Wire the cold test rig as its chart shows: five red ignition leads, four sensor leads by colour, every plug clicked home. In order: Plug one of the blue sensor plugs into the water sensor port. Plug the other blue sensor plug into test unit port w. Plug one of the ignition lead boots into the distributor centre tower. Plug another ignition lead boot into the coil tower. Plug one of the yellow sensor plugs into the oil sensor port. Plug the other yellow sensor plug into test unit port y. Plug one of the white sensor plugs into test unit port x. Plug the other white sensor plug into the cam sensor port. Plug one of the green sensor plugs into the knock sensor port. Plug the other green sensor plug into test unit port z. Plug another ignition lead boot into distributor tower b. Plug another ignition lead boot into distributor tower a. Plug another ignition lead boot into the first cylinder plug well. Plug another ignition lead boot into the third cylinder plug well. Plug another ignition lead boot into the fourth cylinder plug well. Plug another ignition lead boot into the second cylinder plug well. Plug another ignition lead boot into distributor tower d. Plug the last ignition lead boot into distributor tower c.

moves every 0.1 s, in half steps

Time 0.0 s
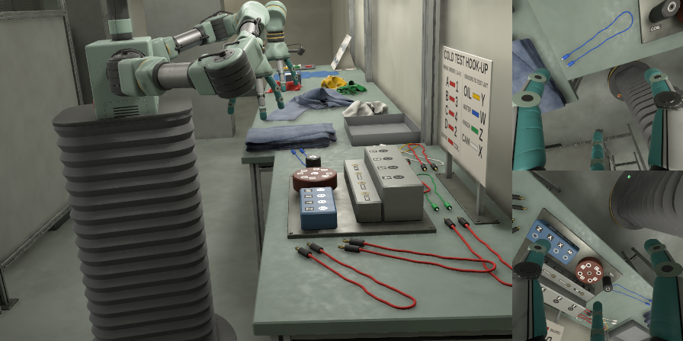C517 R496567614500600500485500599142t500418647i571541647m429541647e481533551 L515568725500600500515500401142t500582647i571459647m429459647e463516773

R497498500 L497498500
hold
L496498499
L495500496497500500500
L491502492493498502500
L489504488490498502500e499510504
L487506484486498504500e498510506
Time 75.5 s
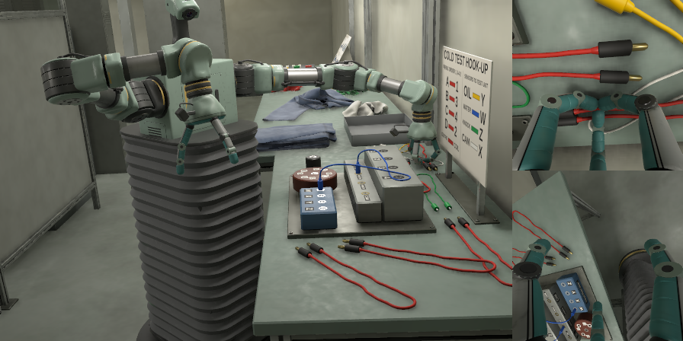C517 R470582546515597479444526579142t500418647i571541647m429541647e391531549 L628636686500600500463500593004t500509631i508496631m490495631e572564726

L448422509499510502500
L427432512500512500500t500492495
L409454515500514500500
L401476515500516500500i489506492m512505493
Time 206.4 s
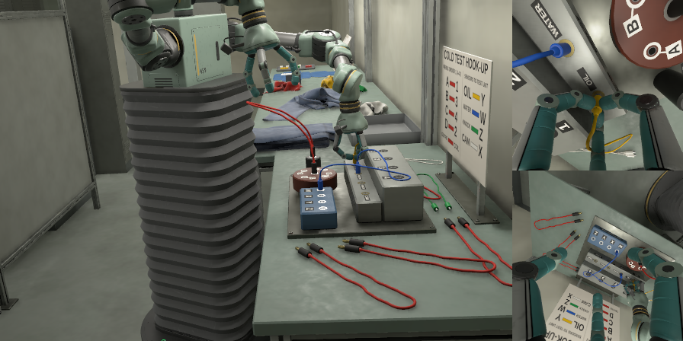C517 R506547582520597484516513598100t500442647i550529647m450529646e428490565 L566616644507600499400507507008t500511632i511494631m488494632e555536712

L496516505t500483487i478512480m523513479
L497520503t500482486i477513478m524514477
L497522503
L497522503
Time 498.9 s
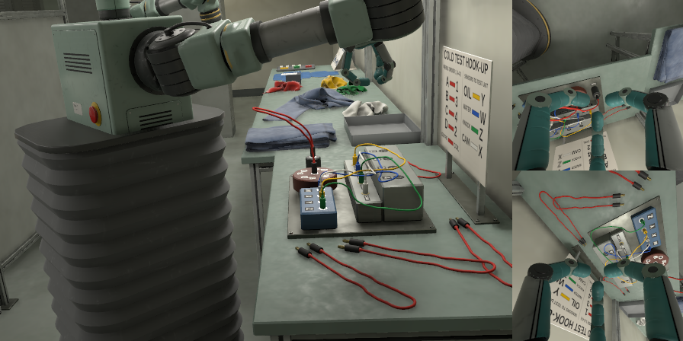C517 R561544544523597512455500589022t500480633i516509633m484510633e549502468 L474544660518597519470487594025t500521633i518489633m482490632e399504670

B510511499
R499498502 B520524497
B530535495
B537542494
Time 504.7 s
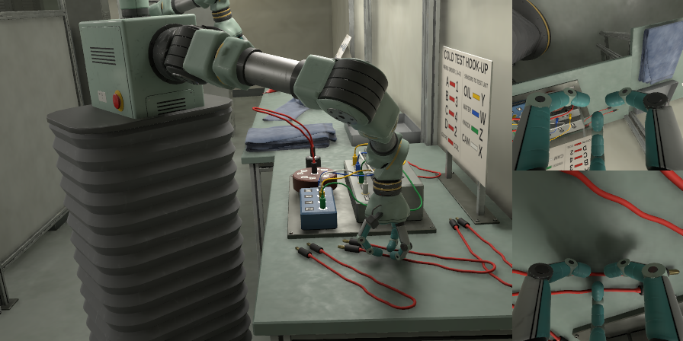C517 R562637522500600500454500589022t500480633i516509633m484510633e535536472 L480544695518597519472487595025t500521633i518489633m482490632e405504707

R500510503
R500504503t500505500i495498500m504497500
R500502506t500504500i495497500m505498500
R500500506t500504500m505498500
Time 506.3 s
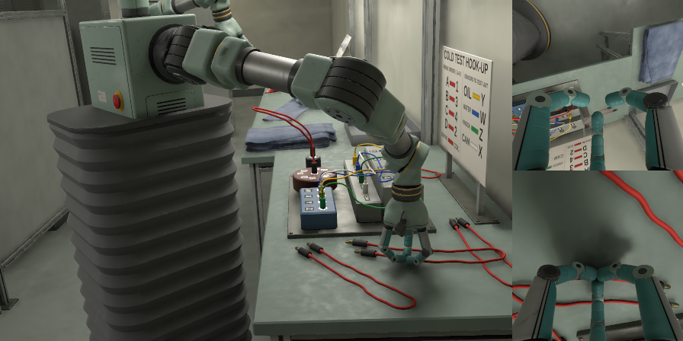C517 R569637513500600500438500579003t500490632i507503631m491505632e534535470 L480544695518597519472487595025t500521633i518489633m482490632e405504707

Rt500487502i513508502m490506501
Rt500488502i513509503m489506501
Rt500495501i507504502m494504501
Ri502502500m498501500
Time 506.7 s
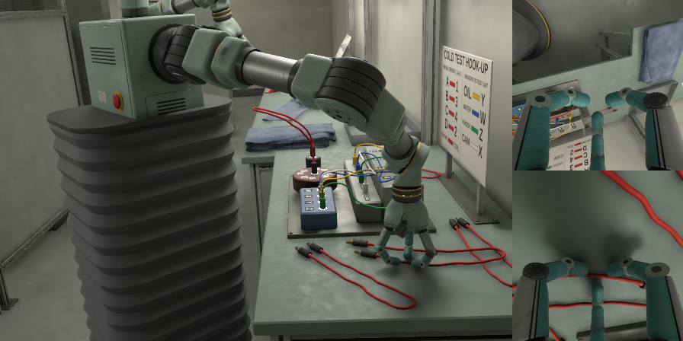C517 R569637513500600500438500578029t500477633i519511632m481511632e534535470 L480543695518597519472487595025t500521633i518489633m482490632e405504707

hold
R497486500
R497468500
R497460500
R497468500
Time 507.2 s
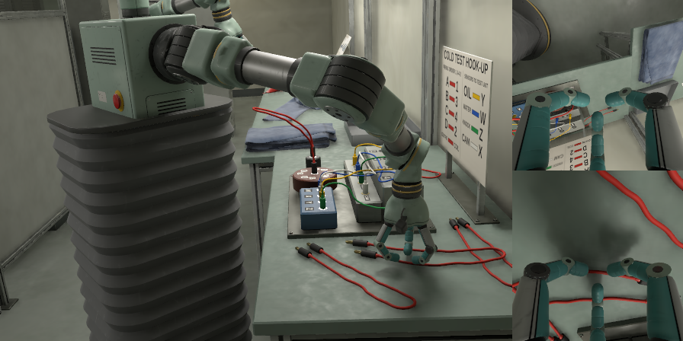C517 R569634513500600500438500578030t500477633i520512632m480511632e533533469 L480544695518597519472487595025t500521633i518489633m482490632e405504707

hold
hold
hold
hold
R497492500500508503500t500503499i499499499m502499499
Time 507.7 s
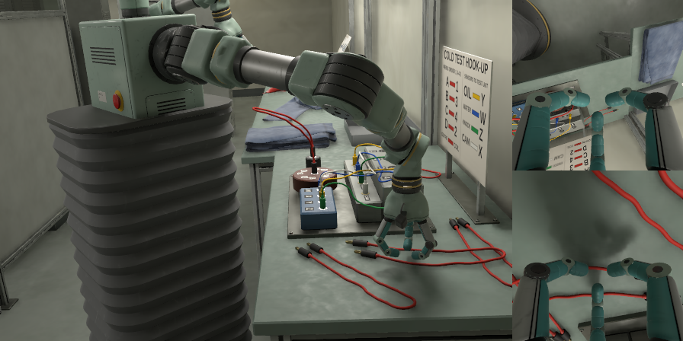C517 R569633513500600500438500578030t500477633i520512632m480511632e533533468 L480543695518597519472487595025t500521633i518489633m482490632e405504707

R496486499502520504500t500506498i495497497m506497497
R496482499501538508500t500502499i498499499m502499499
R493482499502554513500t500504498i494497497m505497497
R490484499501566517500t500498501i501501502m498501502
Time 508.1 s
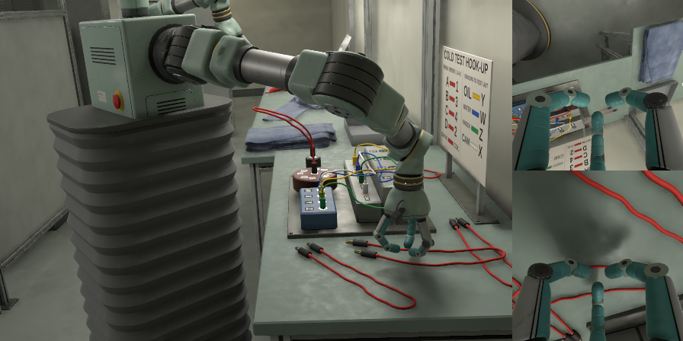C517 R569631513496600501452497587022t500481631i516510630m484509630e533532468 L480543695518597519472487595025t500521633i518489633m482490632e405504707

R487486500500570518500i502501502
R486486498497570519500
R486488498497570519500
R487490500494570519500
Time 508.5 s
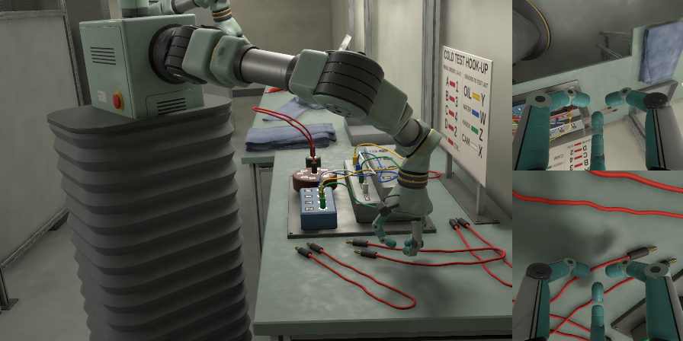C517 R567629513488599503484495599025t500479632i518511632m482510632e533532468 L480543695518597519472487595025t500521633i518489633m482490632e405504707

R486490498493570520500
R487492500492570522500e511496512
R484492500490568521500
R484494500489568522500
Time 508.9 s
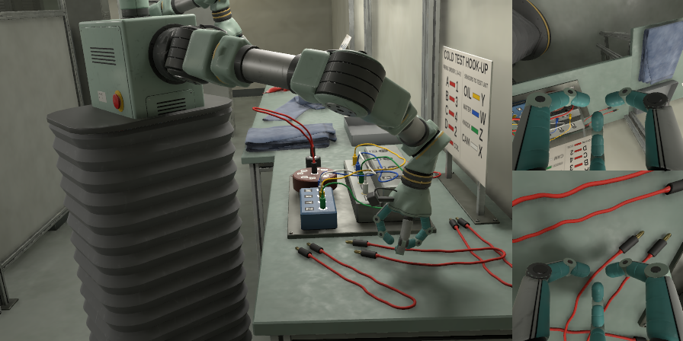C517 R565628513479597506524499597026t500479632i518511632m482511633e534532469 L480544695518597519472487595025t500521633i518489633m482490632e405504707

R484494500488568521500
R484496500486568522500
R484496500483566523500
R484496500482566524500
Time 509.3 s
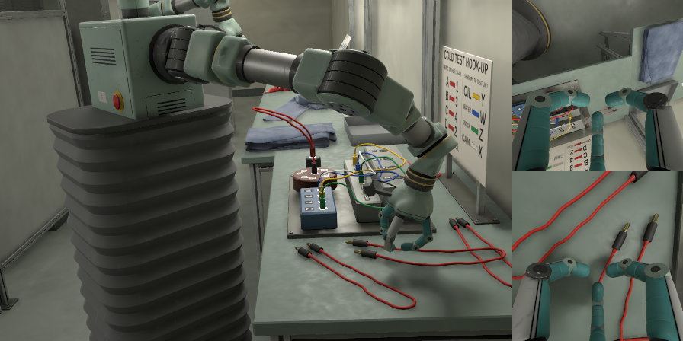C517 R562627513469595510561512578026t500479632i518511632m482511633e535532470 L480543695518597519472487595025t500521633i518489633m482490632e405504707

R486496498482566524500
R486496498479564524500
R486498498478564526500
R484498500475562526500
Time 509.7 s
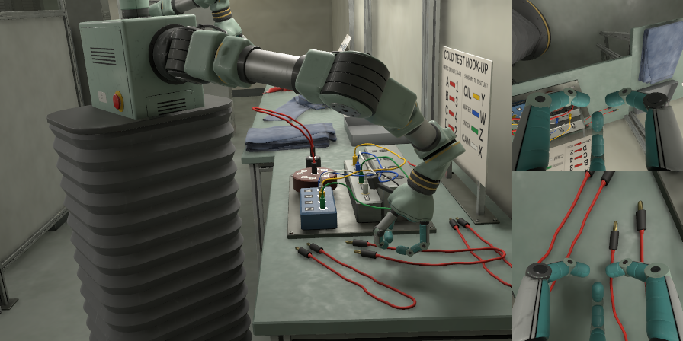C517 R560627513460591512582529549026t500479632i518511632m482511633e536533472 L480543695518597519472487595025t500521633i518489633m482490632e405504707

R484500500475564526500
R487500500474562525500
R486500498472562526500
R487500500471560528500
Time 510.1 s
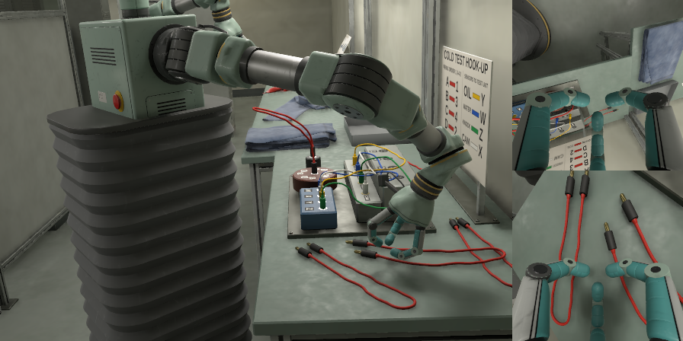C517 R558628513452586515588546513026t500479632i518511632m482511633e538534474 L480543695518597519472487595025t500521633i518489633m482490632e405504707

R488502498470558527500
R492502501473548522500
R493502499480536517500
R494500500488522511500
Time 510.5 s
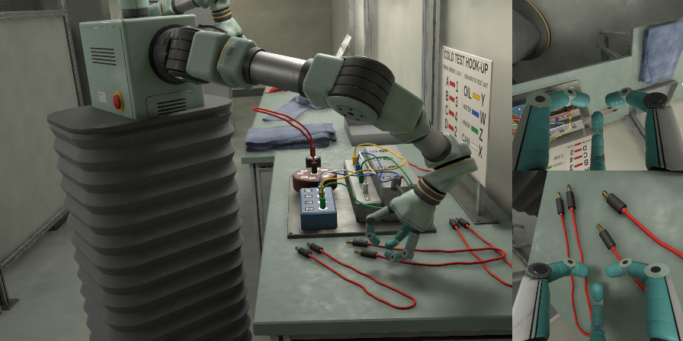C517 R556628513445582517580557481026t500479632i518511632m482511633e539536477 L480544695518597519472487595025t500521633i518489633m482490632e405504707

hold
hold
hold
hold
R493504515500510500500
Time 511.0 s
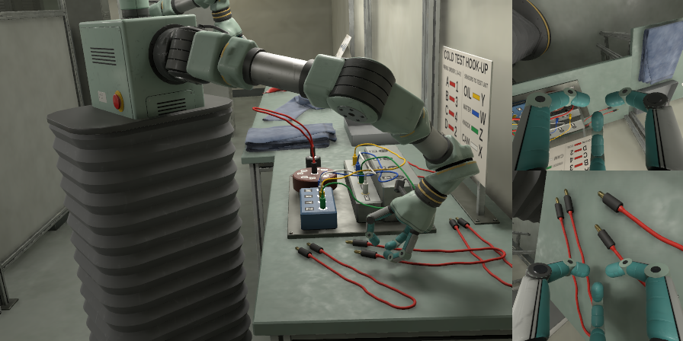C517 R556628513444581518577559476026t500479632i518511632m482511633e540536478 L480543695518597519472487595025t500521633i518489633m482490632e405504707

R488510529500522500500e502500504
R482516543500532500500
R481516547500536500500
R480518548500536500500
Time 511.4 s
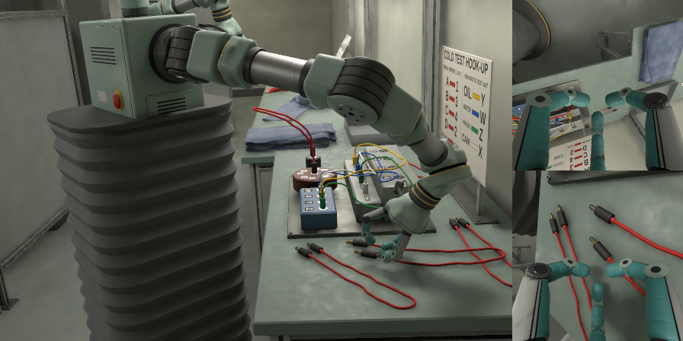C517 R555631518447581525573559465026t500479632i518511632m482511633e539536478 L480543695518597519472487595025t500521633i518489633m482490632e405504707

R480518546500536500500
R484520534
R490522521501514498500
R492520509
